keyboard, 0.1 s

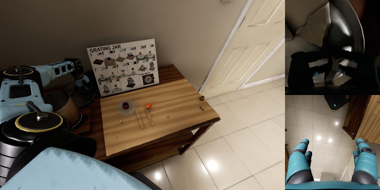R 420 136 23, 0 100 0, -48 0 88, 112, tips 19 -66 131, 19 66 131, -19 66 131, -19 -66 131. L -388 583 542, 0 100 0, 64 0 77, 0, tips 19 9 105, 19 -5 102, -19 -6 103, -19 6 103. Base. Head 33 49. Camera 578, 0 75 66, 100 0 0

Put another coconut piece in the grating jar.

L> r10 thumb 0 1 1 index 0 -1 1 middle 0 -2 2 ring 0 1 1
